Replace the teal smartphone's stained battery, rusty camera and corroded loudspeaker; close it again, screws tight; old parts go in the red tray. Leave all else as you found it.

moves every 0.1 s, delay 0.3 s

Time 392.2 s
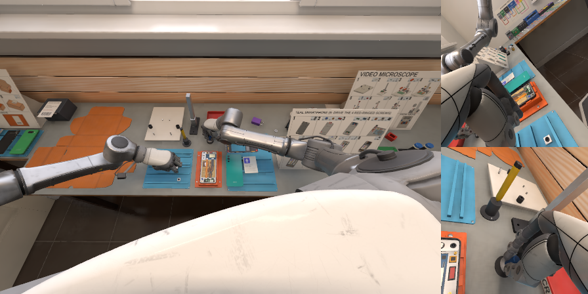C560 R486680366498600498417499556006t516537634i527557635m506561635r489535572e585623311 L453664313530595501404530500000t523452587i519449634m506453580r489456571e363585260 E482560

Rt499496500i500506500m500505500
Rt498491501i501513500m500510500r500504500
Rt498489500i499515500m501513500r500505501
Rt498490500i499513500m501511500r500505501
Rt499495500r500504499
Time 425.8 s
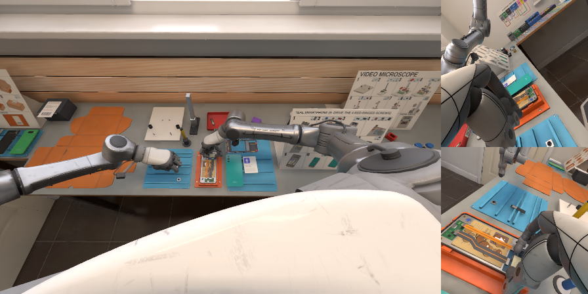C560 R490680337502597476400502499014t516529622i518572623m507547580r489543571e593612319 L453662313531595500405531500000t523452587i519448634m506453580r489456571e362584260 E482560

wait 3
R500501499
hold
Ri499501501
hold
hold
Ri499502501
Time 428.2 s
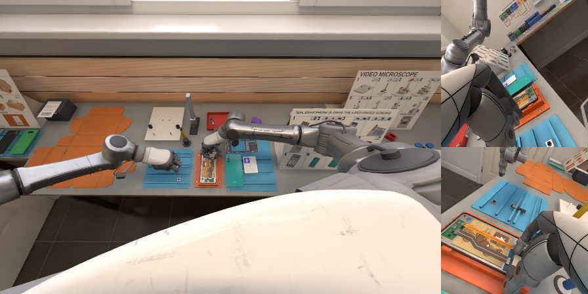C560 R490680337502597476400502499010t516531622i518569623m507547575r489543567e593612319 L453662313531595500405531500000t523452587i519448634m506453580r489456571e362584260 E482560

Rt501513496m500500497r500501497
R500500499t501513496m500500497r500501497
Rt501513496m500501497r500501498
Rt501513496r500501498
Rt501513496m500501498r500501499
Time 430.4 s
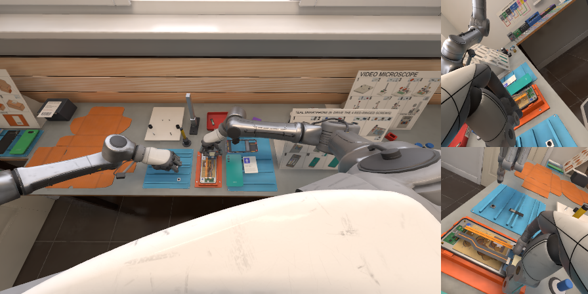C560 R490676337502597476400502500011t517532623i518569624m507548567r489546560e594610320 L453662313531595500405531500000t523452587i519448634m506453580r489456571e362584260 E482560

Rt500513496
R501498499t500513496
R501497499t500513496
R503496499t500513495
R506495499t500513495
R512494498t500513495
R518494498t500513496
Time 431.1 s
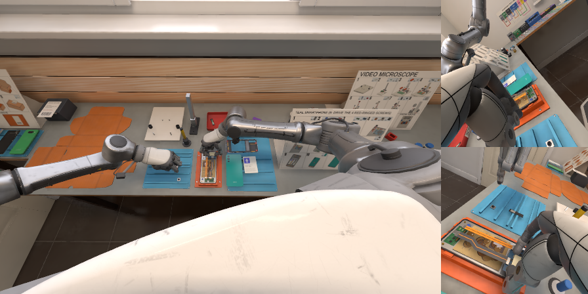C560 R490675337502597476400502499011t517532623i518569624m507548567r489546560e594610320 L453662313531595500405531500000t523452587i519448634m506453580r489456571e362584260 E482560

R524495497t500513496
R529496497t500513496
R533498496t500513496
R535502495498500500500t500513496
R533506495t500513496
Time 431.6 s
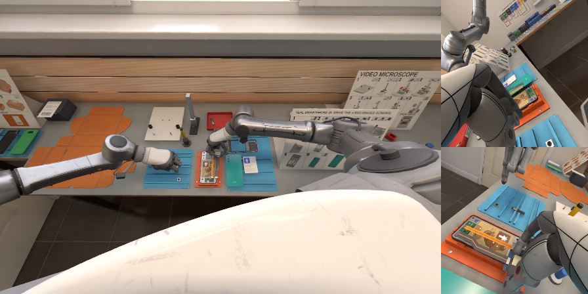C560 R500672337502597476400502500011t517532623i518569624m507548567r489546560e603606318 L453662313531595500405531500000t523452587i519448634m506453580r489456571e362584260 E482560

R528509496497499500500t500513496
R522511497497499500500t500513496
R517513497497500500500t500513495
R511514497498500500500t500513495
R506513498t500513495
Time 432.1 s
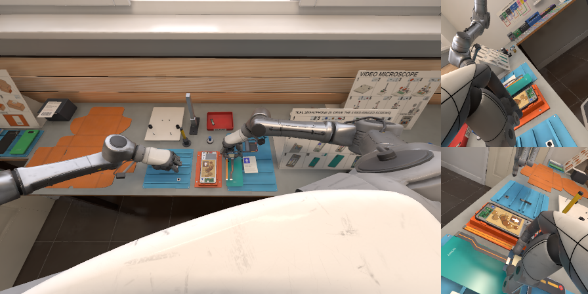C560 R516676335502596473400502499011t517532623i518569624m507548567r489546560e614601313 L453662313531595500405531500000t523452587i519448634m506453580r489456571e362584260 E482560

R502510499499500499500t500513496
R501507499t500513496
R500504499t500513496
R500502499t500513496
Rt500513496
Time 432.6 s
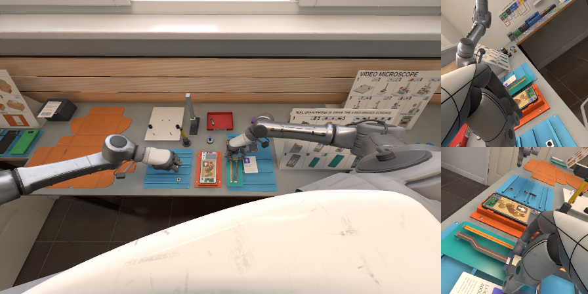C560 R519682334502595470400502499011t517532623i518569624m507548567r489546560e614602312 L453662313531595500405531500000t523452587i519448634m506453580r489456571e362584260 E482560

Rt500513495
Rt500513495
Rt500513495
Rt500513496
Rt500513496
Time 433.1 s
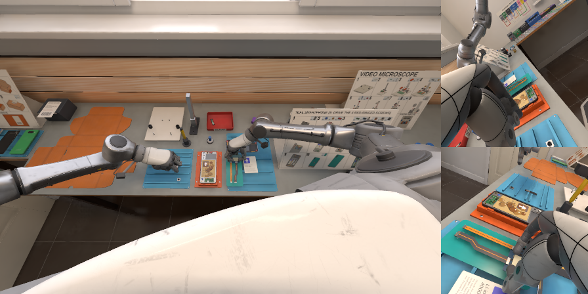C560 R519683334503595470400502499011t517532623i518569624m507548567r489546560e613603312 L453662313531595500405531500000t523452587i519448634m506453580r489456571e362584260 E482560

R500500499t499513496
Rt499513496
Rt499513495
Rt499513495
Rt499513495
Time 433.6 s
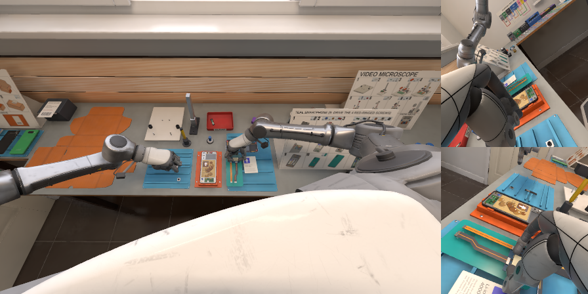C560 R519683334503595470400502499011t517532623i518569624m507548567r489546560e613603312 L453662313531595500405531500000t523452587i519448634m506453580r489456571e362584260 E482560

Rt499513496
Rt499513496
Rt499513496
Rt500507498i501493498
Rt500500499i500500501
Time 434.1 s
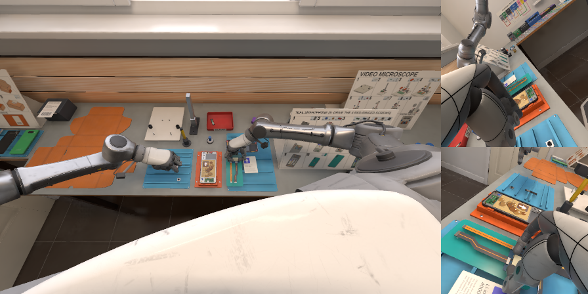C560 R519683334503595470400502499011t517532623i518569624m507548567r489546560e613603312 L453662313531595500405531500000t523452587i519448634m506453580r489456571e362584260 E482560

Rt500499500i500501500
hold
Rt500498500i500502499
Rt500497500i500503500m500499506r500498505
Rr500497507
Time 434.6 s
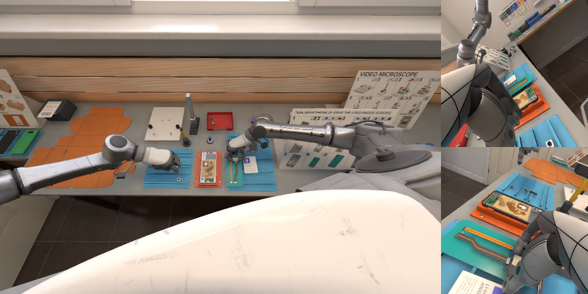C560 R519683334503595470400502499011t516531623i518570624m507548567r489546560e613603312 L453662313531595500405531500000t523452587i519448634m506453580r489456571e362584260 E482560

Rt500499500m500501508r500497507
Rm500500507r500499506
hold
Rm500499503r500501503
Rm500500502
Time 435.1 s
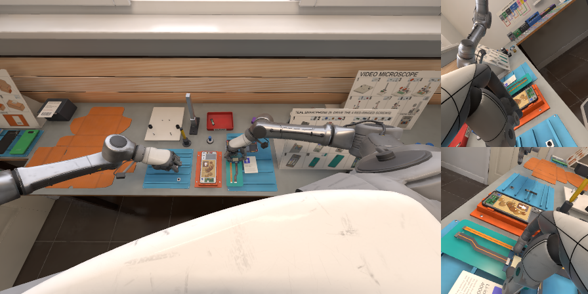C560 R519683334503595470400502499015t516529623i518572624m507548575r489543567e613603312 L453662313531595500405531500000t523452587i519448634m506453580r489456571e362584260 E482560

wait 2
R500498499
R500497499
R500495499
R500494499
R500493499
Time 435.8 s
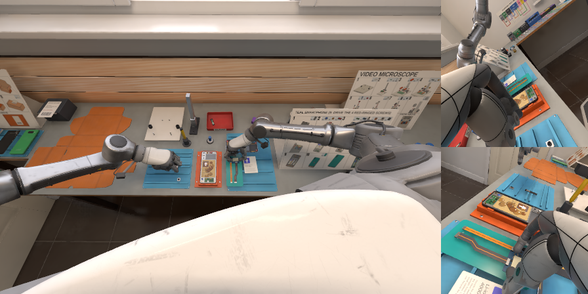C560 R519683334503595470400502499015t516529623i518573624m507547580r489544571e613603312 L453662313531595500405531500000t523452587i519448634m506453580r489456571e362584260 E482560

R500492499
R500493499
R500495499
hold
hold
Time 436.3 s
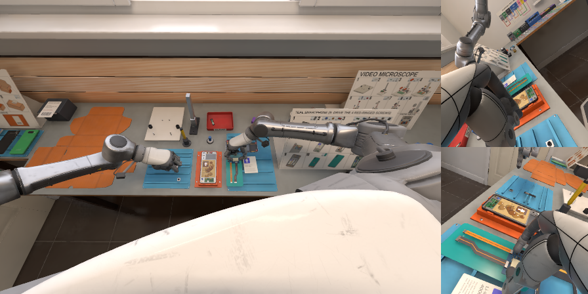C560 R519679334503595470400503499015t516529623i518573624m507547580r489544571e614601312 L453662313531595500405531500000t523452587i519448634m506453580r489456571e362584260 E482560

hold
R500495499
R500491499
R500486500
R500484499
R500486499
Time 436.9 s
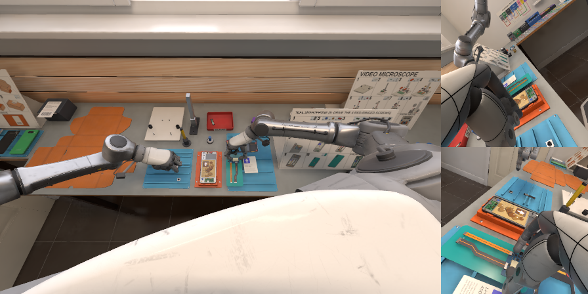C560 R519677334503595470400502499015t516529623i518573624m507547580r489544571e615600312 L453662313531595500405531500000t523452587i519448634m506453580r489456571e362584260 E482560

R500489499
hold
R500497499
hold
hold
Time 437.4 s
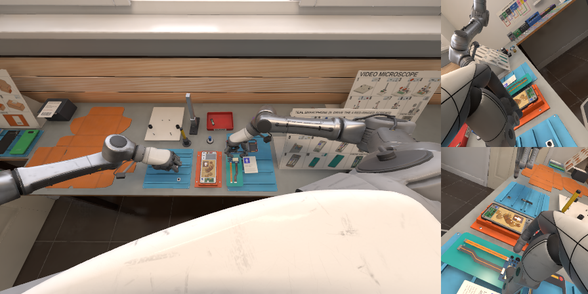C560 R519671334503595470400502499015t516529623i518573624m507547580r489544571e617597313 L453662313531595500405531500000t523452587i519448634m506453580r489456571e362584260 E482560

hold
Rt499497503i499505504m500500504
Rt497487509i499517510m499502521
Rt494473511i502531511m498524544
Rt494468507i505528506m500557547
Rt496475501i507520500m500560530
Ri506509499m502538509
Rt499495499m501516501
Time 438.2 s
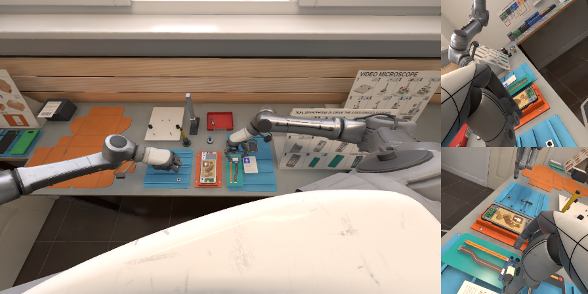C560 R519671334503595470400502499039t513516632i517592635m506551605r489544571e617597313 L453662313531595500405531500000t523452587i519448634m506453580r489456571e362584260 E482560

hold
Rt500499500
Rt501504501i500498501m500498500
R497499502501501500500t501507501i500495501m500494500
R493499506502504500500t502510500i500492500m500491499
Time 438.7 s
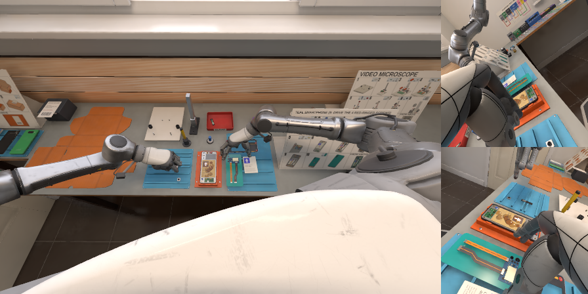C560 R519671334503595470400502499104t509490633i525612635m507612636r489544571e617597313 L453662313531595500405531500000t523452587i519448634m506453580r489456571e362584260 E482560

R486498512504507499500t502510500i500491500m500490500
R480498517506510499500t502510500i500491500m500490500
R474497522508513499500t502510500i500490500m500490500
R470497526509516499500t502510500i500489500m500489500
R468497528509517498500t502510500i500490500m500489500
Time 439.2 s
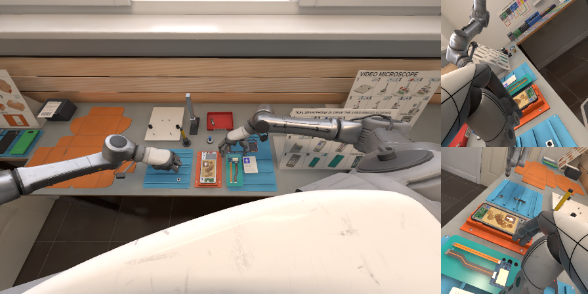C560 R514671339501597475400503508080t511504634i525600636m506600635r489544571e614600314 L453662313531595500405531500000t523452587i519448634m506453580r489456571e362584260 E482560

R468497528509517498500t502510500i500491500m500489500
R468497528510517498500t502510500i500490500m500489500
R468497527510517498500i500494500m500495500
R471497524509515499500t500502500i500495500m500495500
R476497521508512499500t500502500i500496500
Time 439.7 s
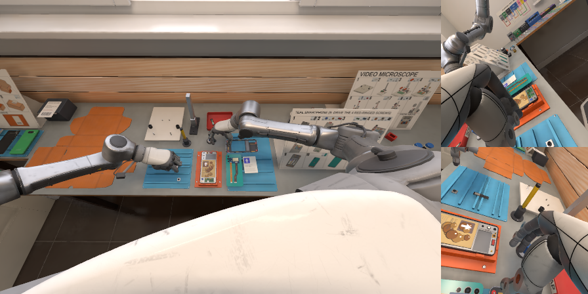C560 R499670353499599487406504534051t513518634i525586636m507584635r489544571e604609314 L453662313531595500405531500000t523452587i519448634m506453580r489456571e362584260 E482560

R483498515506509499500t500507499i500494499m500495499r500500499
R489499509504506499500t500499500i500498500m500499500r500499500
Rt500499500
R499499500r500500501
hold
